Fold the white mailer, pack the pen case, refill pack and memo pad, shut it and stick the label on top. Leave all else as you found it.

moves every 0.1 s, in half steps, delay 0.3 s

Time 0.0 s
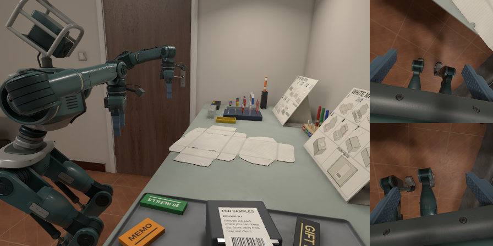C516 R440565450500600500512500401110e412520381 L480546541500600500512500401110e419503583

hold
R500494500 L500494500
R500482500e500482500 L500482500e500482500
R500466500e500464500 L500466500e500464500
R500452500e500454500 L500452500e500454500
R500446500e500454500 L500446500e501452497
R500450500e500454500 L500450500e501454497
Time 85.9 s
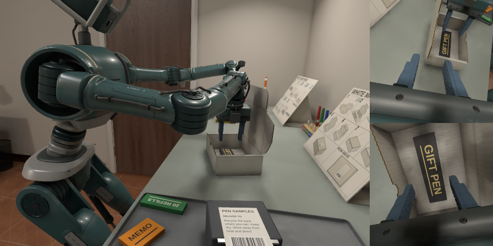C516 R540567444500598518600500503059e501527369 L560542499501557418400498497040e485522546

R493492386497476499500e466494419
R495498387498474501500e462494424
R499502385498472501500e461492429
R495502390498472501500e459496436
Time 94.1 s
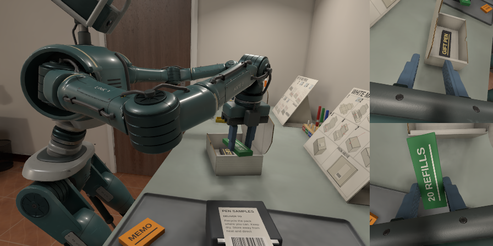C516 R537560399496599516598500522039e486525337 L560541499501557418400498497040e485522546

R507510606500516500500e536496574
R509512608501516497500e533500579
R512522606e528504583
R512530596
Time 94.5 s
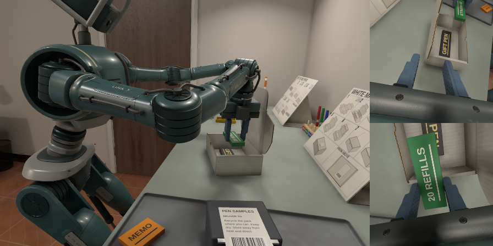C516 R539562425498599517600501507039e497526356 L560541499501557418400498497040e485522546

R508522558
R503508522
hold
hold
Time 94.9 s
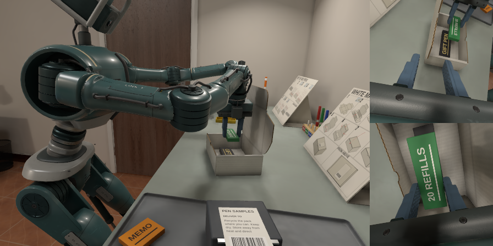C516 R541567444500599517600500503039e502527371 L560542499501557418400498497040e485522546

R502538499
R500572500
R500574500
R500554500
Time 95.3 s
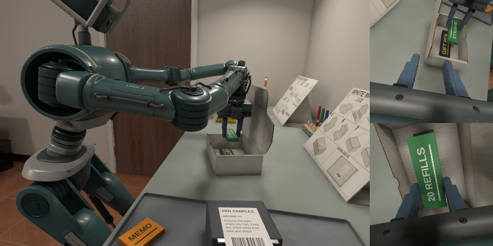C516 R541570444500598517600499503039e501528372 L560541499502557418400498497040e485522546

R500538500
R500530500
R502516499
R500506500500502500505
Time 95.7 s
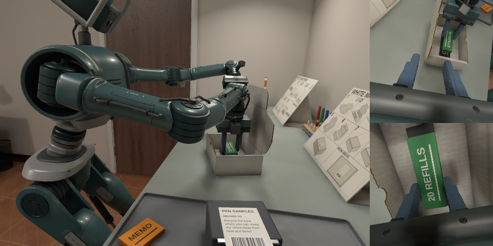C516 R541583444500598517600500503039e500535372 L560541499501557418400498497040e485522546

hold
R500500500500500500515
hold
hold
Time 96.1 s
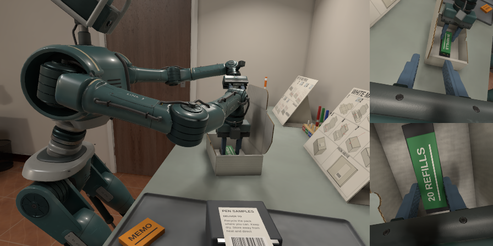C516 R541585444500598517600500502039e500536372 L560541499501557418400498497040e485522546

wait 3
R500492500
R500452500
R498412497
R494400477500498500500e507446478
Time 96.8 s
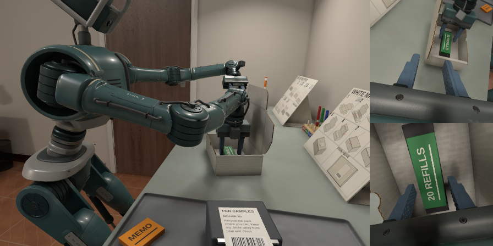C516 R541585444500598517600500502054e500535372 L560541499501557418400498497040e485522546

R490414454500496500500e499456460
R488436426498492501500e487472439
R486454405499490503500
R490476393499486503500
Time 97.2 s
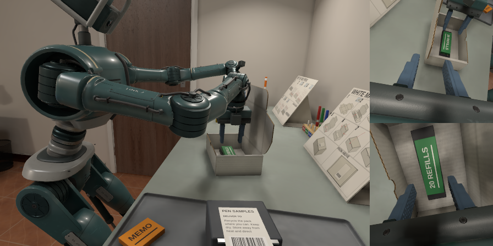C516 R540568441500598517600499503054e501526367 L560542499501557418400498497040e485522546

R495492387500482500500
R496502384498480501500
R496500384498480501503
R489500391498480501500
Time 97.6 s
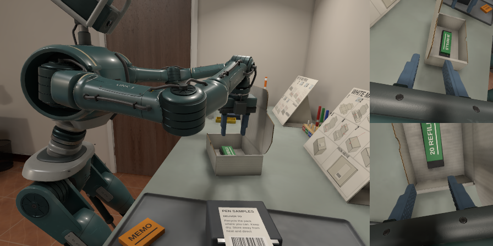C516 R538559424499599517600500510054e497524355 L560541499501557418400498497040e485522546

R476500398498478501512e450492435
R448502407498474501500
R423500419500470500511
R410500428500470500500 L500500500
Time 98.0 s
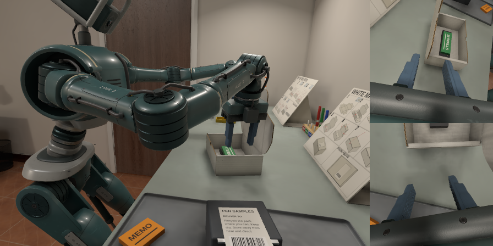C516 R536559396496599516596500527061e485524335 L560541499501557418400498497040e485522546

R410500428500470500511
R410500428501470502500
R409500427499470503511
R411500430499470503500
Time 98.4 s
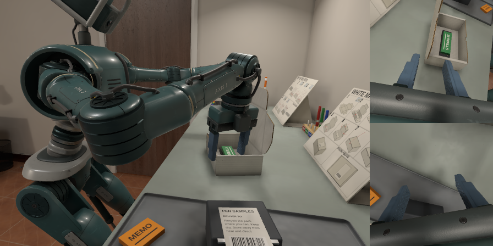C516 R520559379493599514589499547080e468524320 L560541499501557418400498497040e485522546

R411504430501470502504
R414518431501474502500
R418534433501480502500
R421550438501482502500
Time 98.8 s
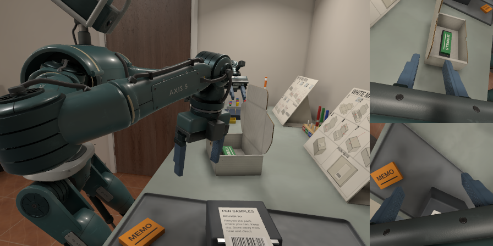C516 R501560363490599513576500565098e445519310 L560541499501557418400498497040e485522546

R430554444501486502500
R456536464498492501500
R484512487
hold
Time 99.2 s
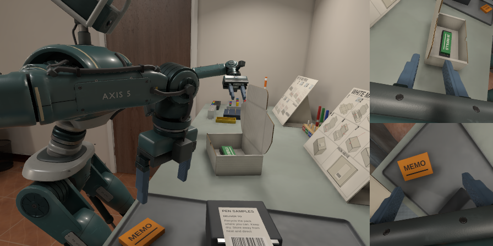C516 R484568349487598512565499576098e422510308 L560541499501557418400498497040e485522546

hold
R495536503500500500495e502508499
R490570507500498500500
R490572507
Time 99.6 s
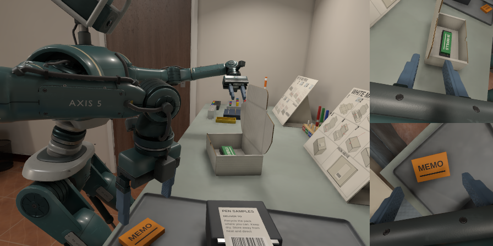C516 R480571346487599511563500577098e419509308 L560542499501557418400498497040e485522546

R492556506
R495546506
R493538505
R497522502
